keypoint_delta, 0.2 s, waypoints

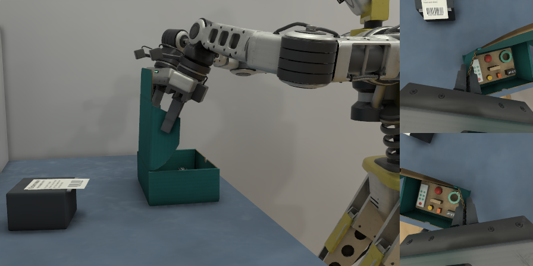R -132 148 1273, -32 91 -26, -66 -2 75, 3. L -69 149 1029, -40 91 8, 22 1 98, 4. Base. Camera 329, 0 16 99, 100 0 0

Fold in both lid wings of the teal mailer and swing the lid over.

R515506491492503511493501523 L508505515498503486504501476 B500500500
